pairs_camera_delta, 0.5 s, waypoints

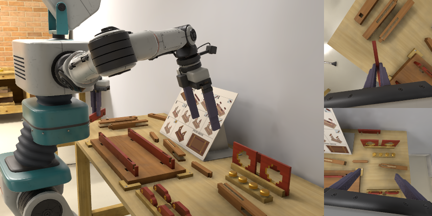R 131 36 991, 28 91 31, 33 22 -92, 128. L -320 26 1583, -2 97 23, 96 8 -25, 11. Base. Camera 494, 1 -97 -22

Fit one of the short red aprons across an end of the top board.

R: position x=+0 y=+0 z=+0 rotation rx=+0.1 ry=+0.0 rz=+0.0 | L: position x=+79 y=+13 z=-89 rotation rx=-0.8 ry=+32.3 rz=+7.4 grip=-11 | base forward=+0 left=+0 turn_left=+0.0
